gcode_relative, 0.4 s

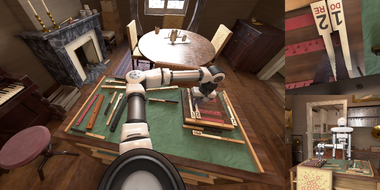R 635 -340 68, 1 0 -100, 19 98 0, 12. Base. Head -1 47. Camera 249 -1 580, 68 -1 -74, -2 -100 0

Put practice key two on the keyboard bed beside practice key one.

G91 G1 X0.1 Y1.0 Z-7.9 A0.0 B0.0 C-0.5 S0.2
